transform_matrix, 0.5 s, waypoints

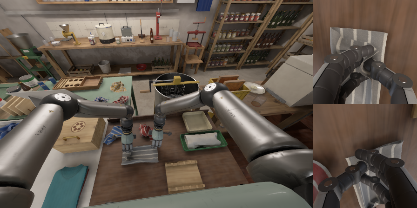R 430 -34 35, -38 17 -91, -92 -1 38, 0, tips 0 -5 144, 23 -5 144, 0 8 149, -23 -3 144. L 422 153 37, -39 9 -91, 92 -1 -39, 0, tips 0 8 145, 23 4 144, 0 -9 150, -23 4 144. Base. Camera 136 -8 780, 68 -8 -73, -11 -99 0
right matrix: -0.059 -0.924 -0.377 0.430 -0.985 -0.006 0.170 -0.034 -0.159 0.382 -0.910 0.035; gripper: 0.000; thumb: 0.000 -0.005 0.144; index: 0.023 -0.005 0.144; middle: 0.000 0.008 0.149; ring: -0.023 -0.003 0.144
left matrix: 0.042 0.919 -0.393 0.422 0.996 -0.006 0.094 0.153 0.084 -0.395 -0.915 0.037; gripper: 0.000; thumb: 0.000 0.008 0.145; index: 0.023 0.004 0.144; middle: 0.000 -0.009 0.150; ring: -0.023 0.004 0.144
base: 0.000 0.000 0.000

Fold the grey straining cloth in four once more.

right matrix: -0.064 -0.930 -0.361 0.419 -0.982 -0.007 0.191 -0.034 -0.180 0.367 -0.913 0.051; thumb: 0.000 0.004 0.140; middle: 0.000 -0.005 0.144; ring: -0.023 -0.004 0.144
left matrix: 0.055 0.926 -0.374 0.413 0.990 -0.002 0.142 0.153 0.131 -0.378 -0.917 0.053; thumb: 0.000 -0.004 0.139; middle: 0.000 0.005 0.144; ring: -0.023 0.005 0.144
